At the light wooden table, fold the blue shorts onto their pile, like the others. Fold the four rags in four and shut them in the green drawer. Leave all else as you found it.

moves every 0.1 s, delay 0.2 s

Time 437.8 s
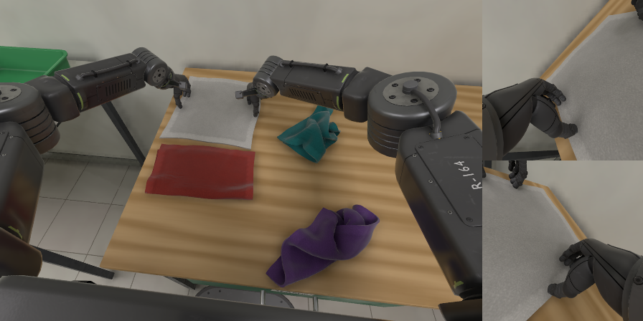C555 R511623388500600500479500598046t513510604i518569605m504569605r490569603l477570592e560556308 L454623398500600500476500403046t512490604i518432606m504432605r490431603l477430591e415561310 E506555

R501502499 Lm499498500
hold
Rm500501500 L501503499
R501502499
Lm500499500
Lt501500499
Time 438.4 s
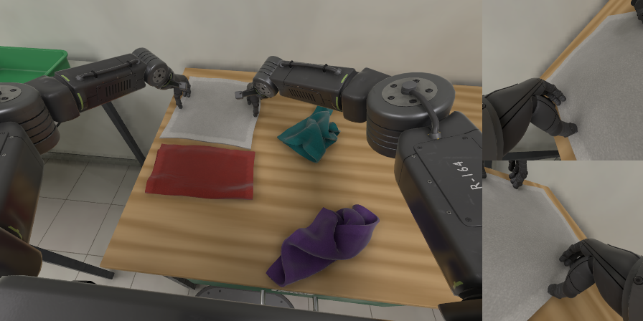C555 R511623389500600500479500598046t512510604i517569605m503568605r490569603l477570592e559556308 L454623398500600500476500403046t512490605i517431606m503431605r490431603l477430591e415561311 E506555

Rt500503500i500497500m500497500r500497500l500498500 Lt501499499i500502499m500502500r500503500l500504500
Rt500505500i500495500m500495500r500495500l500496500 Lt501496499i500505499m500505500r500505500l500506500
Rl500496500 Lt500495500i500505500l500506500
Rt500505500i500495500m500495500r500495500l500496500 Lt500495500i500505500m500505500r500505500l500506500
Rt500505500i500495500m500495500r500494500l500496500 L500502498t500495500i500505500m500505500r500506500l500506500
Ri500495500m500495500r500494499l500496500 Lt500495500i500505500r500506500l500506500
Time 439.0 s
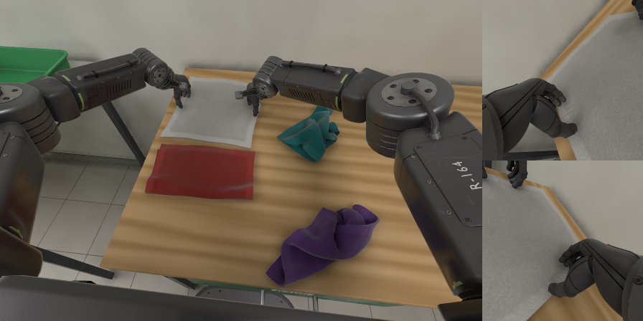C555 R511623389500600500479500598040t512513605i517566605m503565605r490564603l477566592e559556308 L455623398500600500476500403040t512488604i517435605m503435605r490435603l477436591e415561311 E506555

Rt500505500i500495500m500495500r500494499l500496500 Lm500504500r500506500l500505500
Ri500494500m500495500r500494500l500496500 Lt500495500i500504500m500504500r500506500l500505500
Rt500505500i500494500m500495500l500495500 Li500505500m500504500r500506500l500505500
Rt500505500i500494500m500495500r500496500l500495500 Lt501495500i500505500m500504500r500506500l500505500
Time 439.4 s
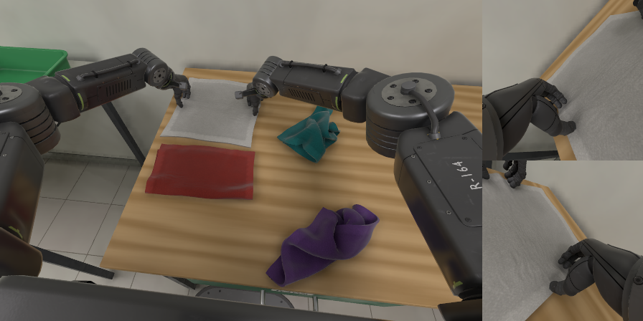C555 R511623389500600500479500598032t512516605i518561606m503560605r490557602l477562592e559556308 L455623398500600500476500403033t512485604i517439605m503440605r490443603l477443591e415561311 E506555

Rt501506500i500493500m500495500r500495500l500495500 Lt501495500i500505500m500504500r500506500l500505500
Rt501506500i500493500m500495500r500495500l500495500 Lt500495500i500505500m500504500r500506500l500505500
Rt500506500i500492500m500495500r500495500l500494500 Lt500494500i500505500m500504500r500506499l500505500
Rt500506500i500492499m500495500r500495500l500494500 Lt500494500i500506500m500504500r500506499l500505500
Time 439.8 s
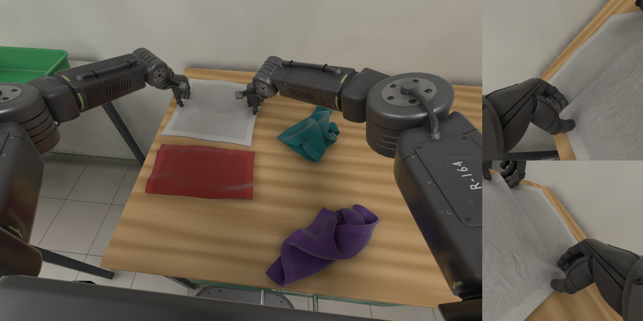C555 R511623389500600500479500598022t512521605i518556606m503555605r490552602l477556592e559556308 L455623398500600500476500403025t512481605i518444605m503444605r490450603l477449591e415561311 E506555

Rt500506500i500491499m500495500r500495500l500494500 Lt500494500i500506500m500504501r500506500l500505500
Rt500507500i500491499m500494500r500495500l500494500 Lt500493500i500507500m500504501l500505500
Rt500507499i499492499m500494500r500494500l500494500 Lt500493499i500507499m500505500r500505500l501505500
Rt500508499i499491498m500494499r500494500l500494500 Lt500492499i500508499m500506499l501504500
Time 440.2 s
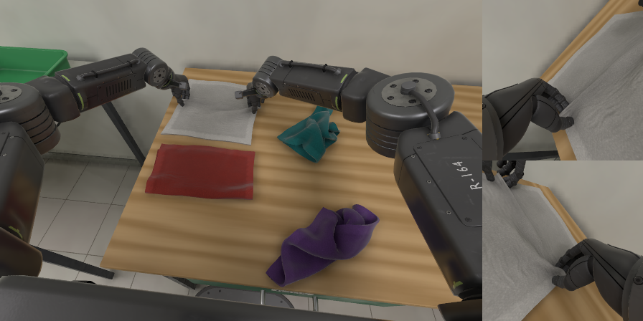C555 R511623389500600500479500598010t512526605i518549606m504550606r490546603l477548592e559556308 L455623398500600500476500403016t512477605i518449606m503449605r490457602l476455592e415561311 E506555

Rt500506499i499491497m500494499r500494499l500494500 Lt501492500i500508499m500506500
Rt500504499i500496499m500494499r500496499 Lm500505500
Rm500494499 Lt500492500i499502499m500505500r500501500l500501500
Rt501512496i499494498m500497498 Lt500496499m500506500
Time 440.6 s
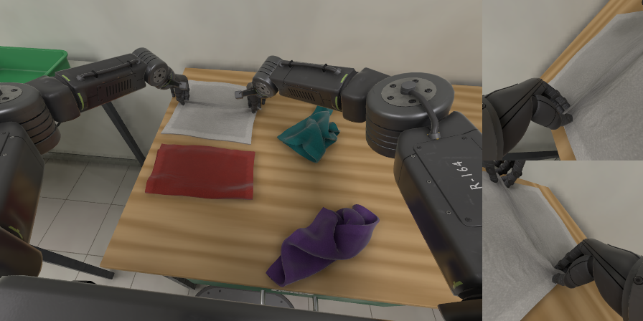C555 R511623389500600500479500598005t513527606i518544606m503545606r490540603l476541592e559556308 L455623398501600500476501403005t512472605i519454607m503454606r490461602l477460592e415561311 E506555

Rt503529489i498486494m500493496 Lm500507499
Rt505541478i497478489m501489494 Lt502478492i499513496m500505497
Rt507544473i498476487m501488493 Lt505463482i498521491m501508494
Rt507543473 Lt507454472i497526487m501511492
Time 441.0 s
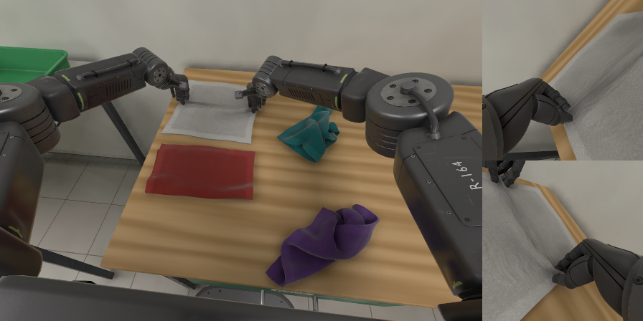C555 R511623389500600500479500598002t512529605i516543606m503544606r490539602l477540592e559556308 L455623398500600500476500403004t512472606i518454606m503458607r490462602l477460592e415561311 E506555

L499503499
hold
Li497526486
hold
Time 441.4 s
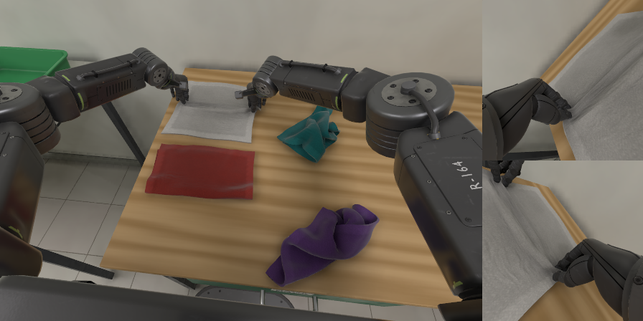C555 R511623389500600500479500598001t514530605i518544606m506544605r490539602l477540592e559556308 L455623398500600500476500403000t513466605i519455606m506456606r490462602l477460592e415561311 E506555

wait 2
R501497499 L499498499t506459472
R501491499 L499492499
R502485499 L499484499
R502479499 L499477498
R502474497e503484500 L499472497e496486499
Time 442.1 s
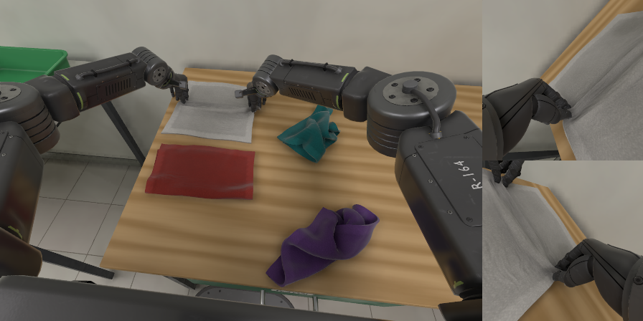C555 R511621388500600500479500598001t514530605i518544606m506544605r490538602l477540592e560554307 L454622398500600500476500403000t513466605i518455606m506456606r490462602l477460592e414560310 E506555

R502471498 L499471497e497486500
R502470497501500500500 L500469497501501500500e496485499
R502468498502501500500 L499468497502501500500
R502467497 L499467496503501500500
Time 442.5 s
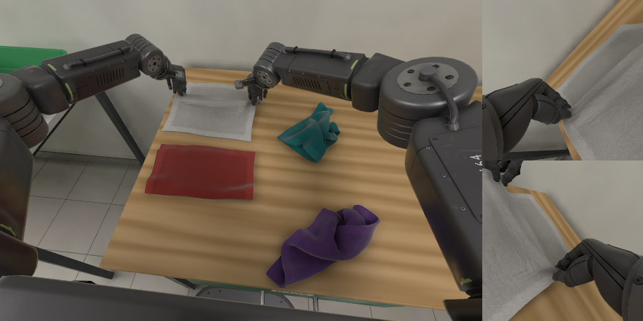C555 R511613388500600500479500598001t514530605i518544606m506544605r490538602l477540592e562548307 L454612397500600500476500403000t513466605i518455606m506456606r490462602l477460592e412554309 E506555

R502466496503501501500 L498466494503501500500
R502467495503501501500 L499466492503501499500
R502467495503501501500 L499466491
R502469494502501500500i497475486 L499468490502501499500
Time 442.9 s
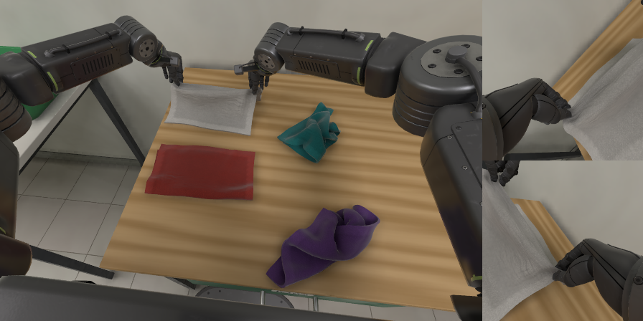C555 R511602388499600503480497598001t514531605i518544606m506544606r490538602l477540592e565541306 L454602396501600503475503403000t513466605i518455606m506456606r490462602l477460592e409550307 E506555

R502470494502501500500m498487493e504482496 L498470490502501500500
R502472494502501501500 L498473490503501500500e492488494
R502475494502501501500 L498474491503501500500
R502478494502501500500 L499477491
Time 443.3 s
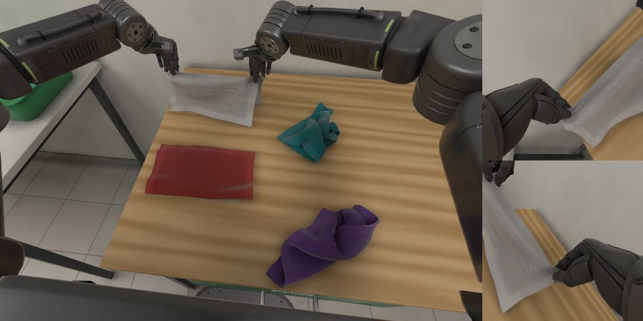C555 R511591386499600506481494598001t514531605i518544606m506545606r490538602l477540592e568535305 L454591393502600506474506404000t513466605i518455606m506456606r490462602l477460592e405546305 E506555

R502482495502501500500 L499481492501501500500
R502488497 L499488494
L499494497
R502498499
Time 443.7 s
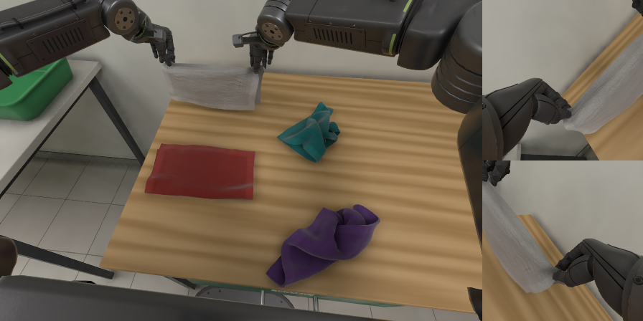C555 R511584385499600508482491598001t514531605i518544606m507545606r490538602l477540592e569531304 L453584391502600508473509404000t513466605i518455606m506456606r490462602l477460592e403543303 E506555

R502499499
hold
hold
hold
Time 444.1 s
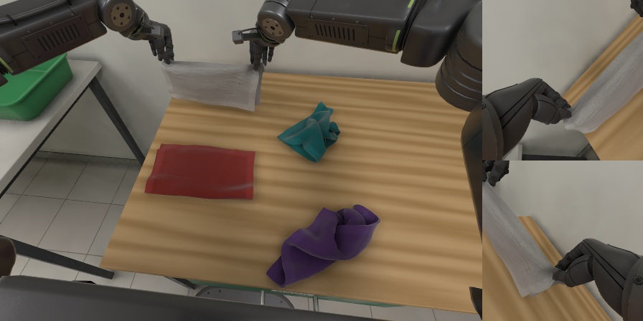C555 R511583385498600509482491598001t514531605i518544606m507545606r490538602l477540592e569531304 L453583391503600508473509404000t513466605i518455606m506456606r490462602l477460592e403543303 E506555

hold
hold
hold
hold
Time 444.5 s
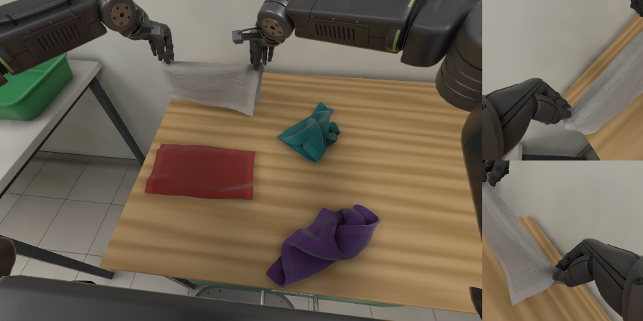C555 R511583385498600509482491598001t514531605i518544606m507545606r490538602l477540592e569531304 L453583391503600508473509404000t513466605i518455606m506456606r490462602l477460592e403543303 E506555

hold
hold
hold
hold
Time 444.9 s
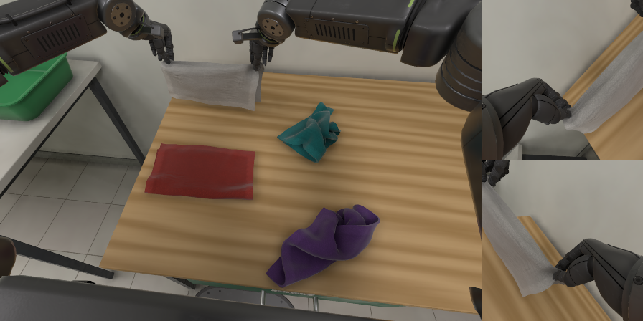C555 R511583385498600509482491598001t514531605i518544606m507545606r490538602l477540592e569531304 L453583391503600508473509404000t513466605i518455606m506456606r490462602l477460592e403543303 E506555

hold
hold
hold
hold
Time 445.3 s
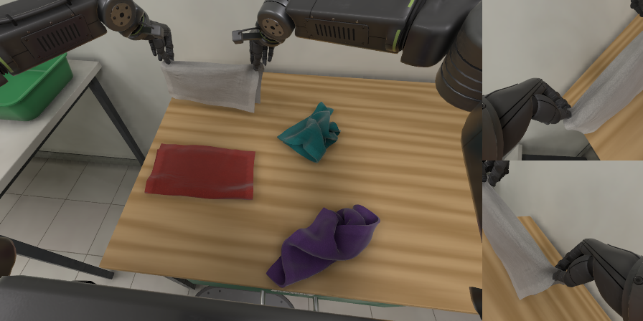C555 R511583385498600509482491598001t514531605i518544606m507545606r490538602l477540592e569531304 L453583391503600508473509404000t513466605i518455606m506456606r490462602l477460592e403543303 E506555

hold
hold
hold
hold
